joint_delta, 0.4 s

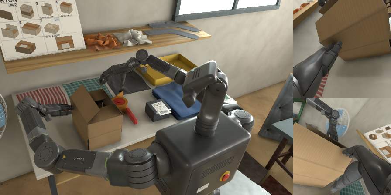R joints 86 12 -70 45 117 -61 -55, 633 30 1052, 7 34 -94, 20 92 35, 96, tips 15 -12 123, 21 106 124, 4 106 125, -12 107 122, -28 104 102. L joints 67 42 -48 48 102 -76 -68, 605 337 922, 6 -13 -99, -46 88 -15, 30, tips 55 -104 74, 27 -144 97, 4 -154 102, -18 -145 98, -40 -123 85. Torso joints 303. Base. Camera -358 508 1805, 65 -47 -60, -52 -85 10

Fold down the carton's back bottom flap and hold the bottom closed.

R490478498489490516499499i500500500m500500500r500500500l499500500 L500499500498500500499501t501500500i500500500m500500500r500501500l500500500 B500500500
